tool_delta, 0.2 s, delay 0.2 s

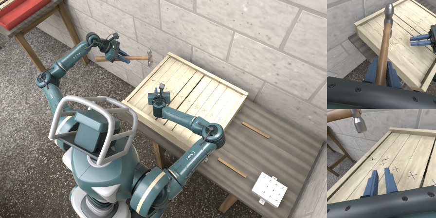R -77 1121 785, -5 48 87, 100 0 6, 16. L -240 1030 926, 70 71 -1, -3 2 -100, 21. Base. Camera 1287, -4 86 51, 100 5 0

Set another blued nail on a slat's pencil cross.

R500500500 L501500498500501500479 B506545502
